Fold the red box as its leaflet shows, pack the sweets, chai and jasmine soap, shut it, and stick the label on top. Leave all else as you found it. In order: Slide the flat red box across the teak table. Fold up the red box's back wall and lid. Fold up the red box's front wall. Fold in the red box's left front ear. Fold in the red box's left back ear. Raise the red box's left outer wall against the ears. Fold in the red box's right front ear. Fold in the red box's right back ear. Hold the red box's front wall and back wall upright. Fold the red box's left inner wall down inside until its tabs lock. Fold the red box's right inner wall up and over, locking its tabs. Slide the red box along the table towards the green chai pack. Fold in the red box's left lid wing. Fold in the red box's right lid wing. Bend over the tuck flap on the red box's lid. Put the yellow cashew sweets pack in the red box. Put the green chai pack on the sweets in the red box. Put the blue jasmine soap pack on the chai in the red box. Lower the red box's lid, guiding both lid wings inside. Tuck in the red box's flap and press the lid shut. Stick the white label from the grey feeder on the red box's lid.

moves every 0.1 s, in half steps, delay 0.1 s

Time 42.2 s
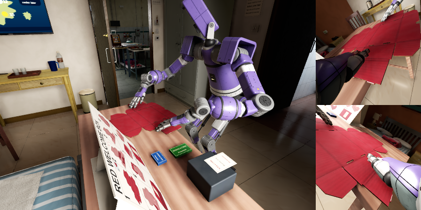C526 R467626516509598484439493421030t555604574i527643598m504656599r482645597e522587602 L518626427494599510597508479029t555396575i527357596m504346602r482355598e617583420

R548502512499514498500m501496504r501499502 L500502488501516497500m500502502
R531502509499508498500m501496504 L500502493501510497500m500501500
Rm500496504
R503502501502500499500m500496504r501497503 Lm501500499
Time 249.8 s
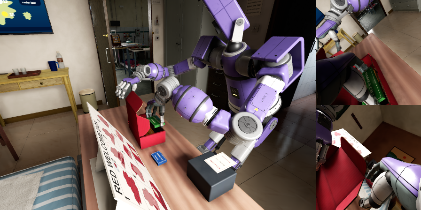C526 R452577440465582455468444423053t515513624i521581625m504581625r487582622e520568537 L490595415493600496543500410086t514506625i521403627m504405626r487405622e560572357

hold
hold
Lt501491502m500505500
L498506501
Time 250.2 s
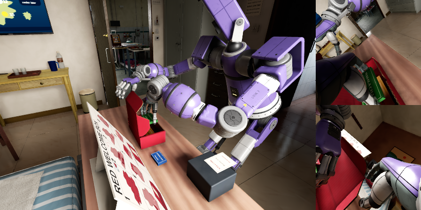C526 R452577440465582455468444423053t515513624i521581625m504581625r487582622e520568537 L485595421492600497540500409086t515506625i521403627m504405626r488405622e555570363

L489534505
L483562506
L487574506
L494570501e510520508
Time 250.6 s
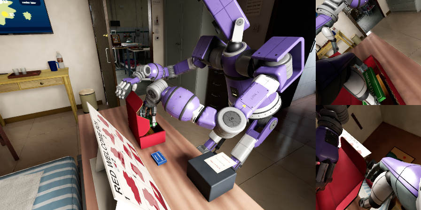C526 R452577440465582455468444424053t515513624i521581625m504581625r487582622e520568537 L483602421492600497541500409087t516506625i521403627m504405626r488405622e555573365

L498554501
L500536500
L500518500t498491501
hold
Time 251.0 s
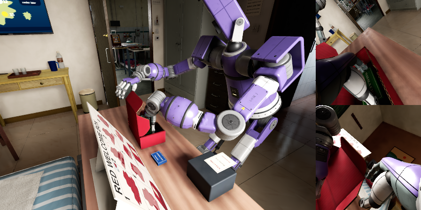C526 R452577440465582455468444423053t515513624i521581625m504581625r487582622e520568537 L482613422492600497541500409087t516506625i521403627m504405626r488405622e557576366

hold
hold
Lt499493502m500504500r500501500
Lt500498501i500501500m500501500
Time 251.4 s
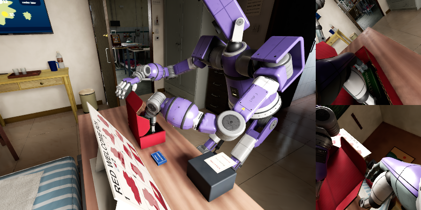C526 R452577440465582455468444424053t515513624i521581625m504581625r487582622e520568537 L482614422492600497541501409086t515506625i521403627m504405626r488405622e557577366

Lt501500500i500499500m500499500r500499500
Lt501500500i500498500m500498500r500498500
Lt500501500i500497499m500498500r500497500
Lt500502500i500497499m500498500r500497500
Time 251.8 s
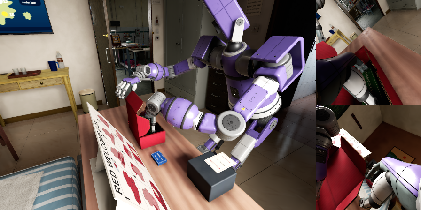C526 R452577440465582455468444424053t515513624i521581625m504581625r487582622e520568537 L482614422492600497541500409090t515508624i521402627m504404626r487404622e557577366

Lt500505498i500493497m500493500r500493500
Li500493497m500491499r500492500
L500500500i500495498r500493499
Li500498500
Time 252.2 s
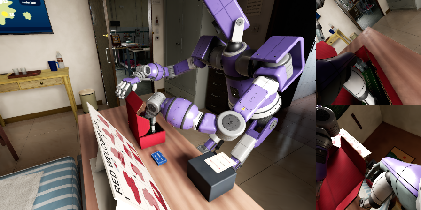C526 R452577440465582455468444424053t515513624i521581625m504581625r487582622e520568537 L482614422492600497541500409096t515512623i521396624m504397626r487396622e557577366

hold
Lm500499500
L500496500
L500476500
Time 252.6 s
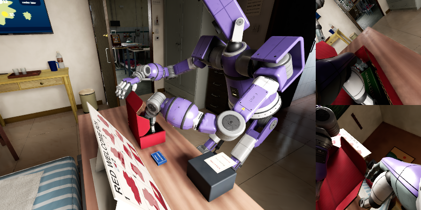C526 R452577440465582455468444424053t515513624i521581625m504581625r487582622e520568537 L482614422492600497541500409096t515513622i521394624m504394625r487393621e557577366

L500448500
L500418500
L500404500
L500434500
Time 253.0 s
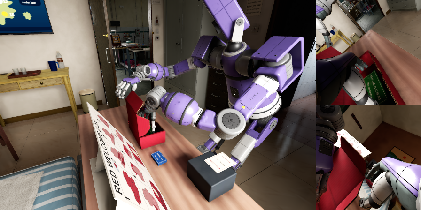C526 R452577440465582455468444424053t515513624i521581625m504581625r487582622e520568537 L482604422492600497541500409096t515513622i521394624m504393625r487393621e555573365

hold
hold
hold
hold
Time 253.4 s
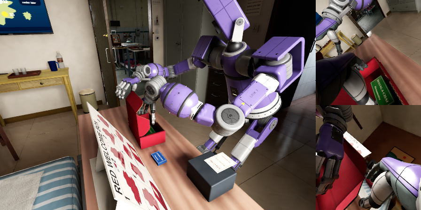C526 R452577440465582455468444424053t515513624i521581625m504581625r487582622e520568537 L482596422492600497541500409096t515513622i521394624m504393625r487393621e553569364

hold
L500500500
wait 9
L534496472500496500500t500488502i500504501m500505500r500506500
L565494445500490500500t500482502i500510501m500510500r500512500
L575494432500484500500t500484501i500510501m500513500r500513500
L567494434501478502500t500494500i500510500m500513500r500512500
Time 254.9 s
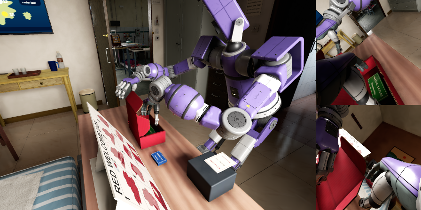C526 R451577440465582455468444424053t515513624i521581625m504581625r487582622e520568537 L488595416492600496544500410088t515502624i521399625m504399625r487400621e559571358

L553496438501472502500t500498500i500502500m500501500r500505500
L543498437503468501500t500492500i500505500m500501500r500504500
L536500440503466501500t500498500i500504500m500504500
L533500439504462502500t500497500i500502500m500503500
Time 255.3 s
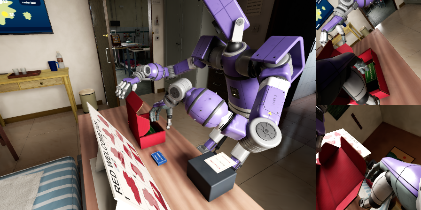C526 R452577440465582455468444424053t515513624i521581625m504581625r487582622e520568537 L500595403491600496560502420071t515494624i521408625m504407625r487410621e574574347

L529500441504462502500t500503500i500502500m500503500
L528500443504462502500
L522502448502462503500e552494474
L516504454501462502500m500501500
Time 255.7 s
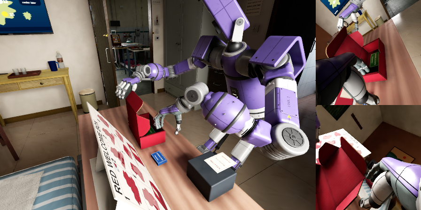C526 R452577440465582455468444424053t515513624i521581625m504581625r487582622e520568537 L506594390490599496579505439067t515493624i521411625m504411625r487412621e587575340

L505508464502462499500
L495510473503462498500
L486512481503462498500
L480514487503462498500
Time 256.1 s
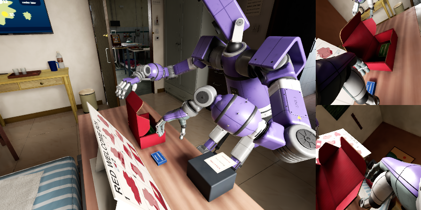C526 R452577440465582455468444424053t515513624i521581625m504581625r487582622e520568537 L508596382491600495593507464067t515494624i521412625m504412625r487412621e593575338

L476516492503462498500
L476516492503462498500
L478514490502462496500
L476514489502462496500
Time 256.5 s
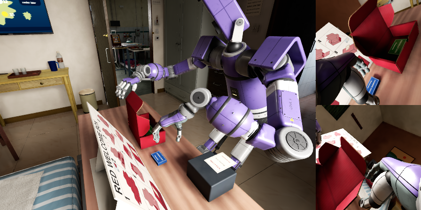C526 R452577440465582455468444423053t515513624i521581625m504581625r487582622e520568537 L503599380494600496599506491067t515494624i521412625m504412625r487412621e590579342

L476514489503462498500
L476516489503462498500
L476516489503462498500
L476514489501462497500
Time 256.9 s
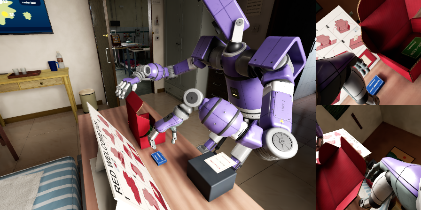C526 R452577440465582455468444423053t515513624i521581625m504581625r487582622e520568537 L498602378497600498598503518067t515494624i521412625m504412625r487412621e584582347

L476514489502462496500
L479514489503464498500
L486510492502476499500
hold
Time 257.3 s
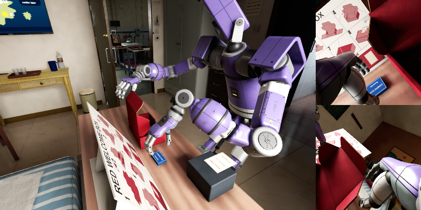C526 R452577440465582455468444423053t515513624i521581625m504581625r487582622e520568537 L494605376500600500590500544067t515494624i521412625m504412625r487412621e578584353

hold
hold
L500532500t500495500i500505500m500505500r500506500
L498560501
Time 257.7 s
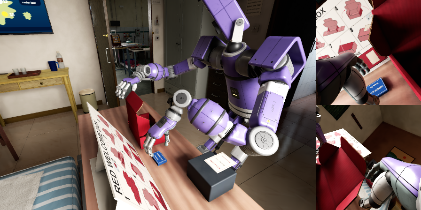C526 R452577440465582455468444424053t515513624i521581625m504581625r487582622e520568537 L493605375500600500588500548067t515494624i521412625m504412625r487412621e577585354

L498564501t500495500i500505500m500505500r500505500
L498544501t500495500i500505500m500505500r500505500e514508503
L500524500i500505500m500505500r500505500
Lt499496500i500505500m500505500r500505500
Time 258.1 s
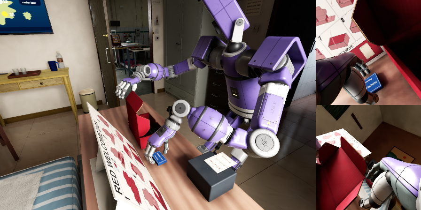C526 R452577440465582455468444424053t515513624i521581625m504581625r487582622e520568537 L493616375500600500588500547054t516488624i521418625m504418625r488419621e580588355

Lt499496500i500505500m500505500r500505500
Lt500496500i500505500m500505500r500504500
Lt500496500i500505500m500505500r500504500
Lt500496500i500505500m500505500r500504500
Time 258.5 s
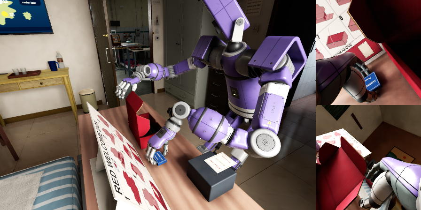C526 R452577440465582455468444424053t515513624i521581625m504581625r487582622e520568537 L493617375500600500588500547043t515483624i521424625m504425625r488425621e581588355

Lt500501500i500505500m499500500r500504500
Lt500498500i500501500m500500499r500505500
Lt500492499i500502499m500501499r500500501
Lt501487498i500504499m500503500r500501500
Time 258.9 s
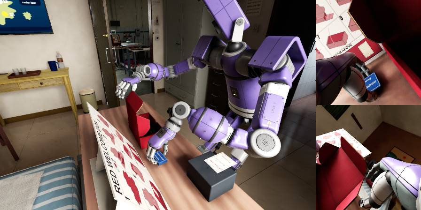C526 R452577440465582455468444424053t515513624i521581625m504581625r487582622e520568537 L493617375500600500588500547041t515484625i521428626m504427625r487429621e581588355

Lt500487498i500505499m500503500
Lt500488498i500507499m500504500r500503499
L500496500r500502499
L504472502
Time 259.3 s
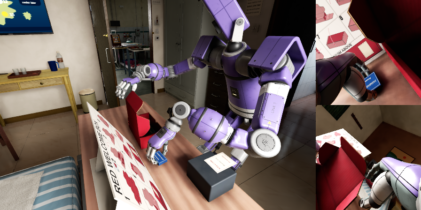C526 R452577440465582455468444424053t515513624i521581625m504581625r487582622e520568537 L493617375500600500588500547038t516481624i521428625m504428625r487429622e581588355

L508446505498498504500
L525430517495494510500
L541428531491492515500
L548434546490492518500
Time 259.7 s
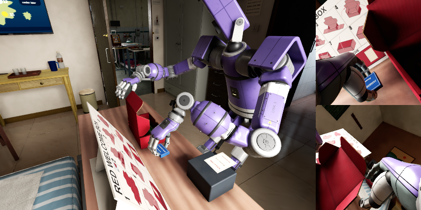C526 R452577440465582455468444424053t515513624i521581625m504581625r487582622e520568537 L496606378495600497587506550038t516481624i521428625m504428625r487429621e580587354

L543444558489492516500
L527456570491496515500e469506526
L505470579493500511500e453502539
L481484590496506505500e441502553
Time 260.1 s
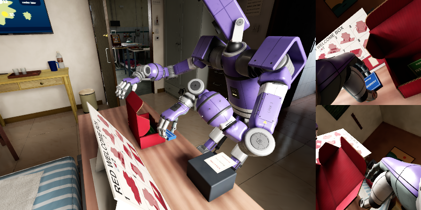C526 R452578440465582455468444424053t515513624i521581625m504581625r487582622e520568537 L503596389483598490583520552038t516481624i521428625m504428625r487429621e578588357

L462492597500510500500e436498564
L447498597501512497500e436494568
L441502591502512496500e441488568
L433506585504514495500e443484564
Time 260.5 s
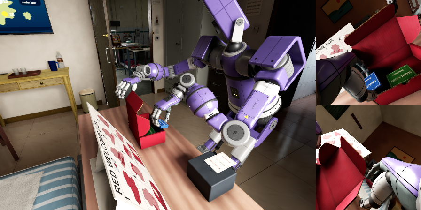C526 R452577440465582455468444423053t515513624i521581625m504581625r487582622e520568537 L495594409483598490586520547038t516481624i521428625m504428625r487429621e566588370

L431506574504514495500t499488498m500504499r501501500e449480558
L452504544502508496500
hold
L498500501
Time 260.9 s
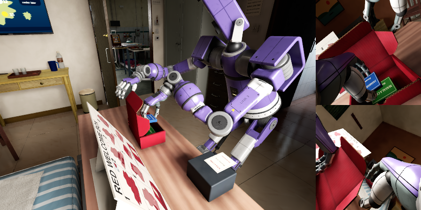C526 R451577440465582455468444424053t515513624i521581625m504581625r487582622e520568537 L483595422486599493590516541038t515481624i521428625m504428625r488428622e556584381

hold
L497506499502502499500
L476538496508502486500
L459570495513500475500
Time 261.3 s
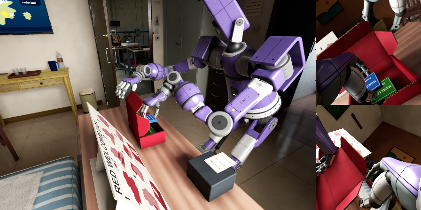C526 R452577440465582455468444424053t515513624i521581625m504581625r487582622e520568537 L483596421487599494590515540038t515481624i521428625m504428625r488428622e556584381

L467576497510500478500
L487560499505500490500
L499536498
hold
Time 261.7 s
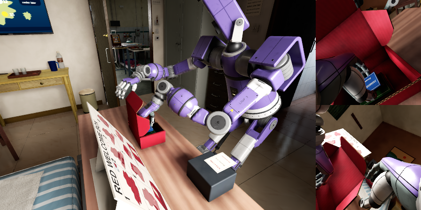C526 R452577440465582455468444423053t515513624i521581625m504581625r487582622e520568537 L478610421500600500591500541038t515481624i521428625m504428625r488428622e556585385

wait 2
Lt500494499i500503499m500502499r500501500
Lt501500500i500500501m500501500r500501500
Lt500501500i500499500m500499500r500499500
Lt500501500i500498500m500498500r500498500
Lt500502500i500498500m500497500r500497500
Lt500503500i500497500m500497500r500496500
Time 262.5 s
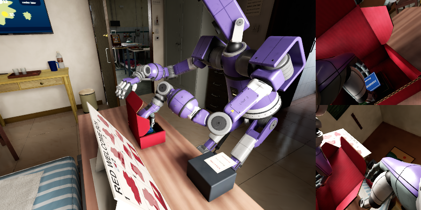C526 R452577440465582455468444424053t515513624i521581625m504581625r487582622e520568537 L478611421499600500591501541042t515483624i521426626m504426625r488427622e556586384

Lt500505500i500495500m500494500r500493500
hold
Lt500501500
Lt500499500
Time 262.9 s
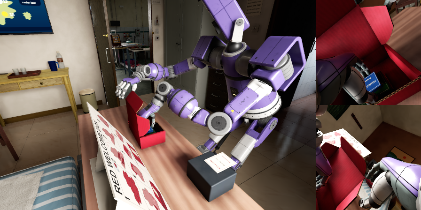C526 R452577440465582455468444424053t515513624i521581625m504581625r487582622e520568537 L478611421499600500591501541052t515488624i521421626m504420625r488420622e556586384

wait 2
L500488500
L500470500
L498444501e479474497
L498424501e466456488
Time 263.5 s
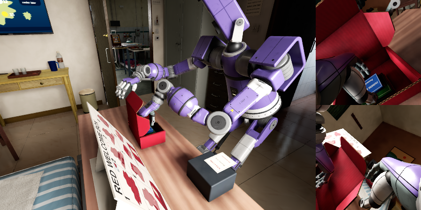C526 R452577440465582455468444424053t515513624i521581625m504581625r487582622e520568537 L478607421499600500591501541051t515487624i521421626m504420625r488420622e556585384

L500430500e468452482
L502464499e481472488
hold
hold
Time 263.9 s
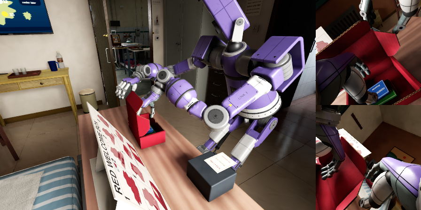C526 R452578440465582455468444424053t515513624i521581625m504581625r487582622e520568537 L478596421499600500591501541051t515487624i521421626m504420625r488420622e550578382

hold
L531490485494500513500t500501500i500498500m500499500r500498500
L561480469488502526500
L575474451488504529500
L571472439489508524500
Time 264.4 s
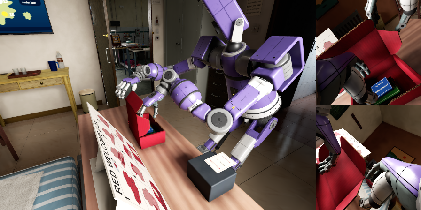C526 R451577440465582455468444424053t515513624i521581625m504581625r487582622e520568537 L484594418490599496591511540053t515487624i521419626m504419625r488418622e555581377

L560472427490512518500e565502412
L555472418491516515500e574492404
L546470412492520514500e585484402
L539468412491524515500e595476403
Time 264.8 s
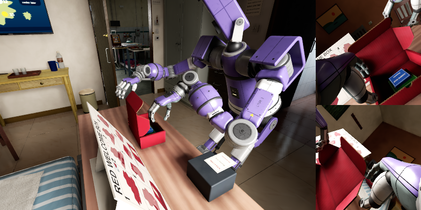C526 R452577440465582455468444424053t515513624i521581625m504581625r487582622e520568537 L496588403474596491591527531053t515487624i521419626m504419625r488418622e568582359

L523470417489528516500e597466411
L503472430487530517500e588460426
L480478449487530517500
L459482469486532518500
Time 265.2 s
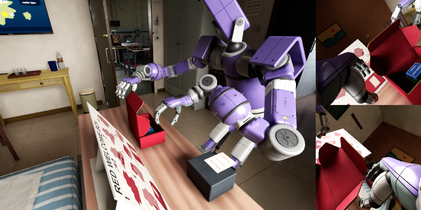C526 R452577440465582455468444424053t515513624i521581625m504581625r487582622e520568537 L501581387461592490591540511053t515487624i521419626m504419625r488418622e587576341

L435488491486532518500
L419490506488532519500
L409494517488532519500
L413494519488530519500
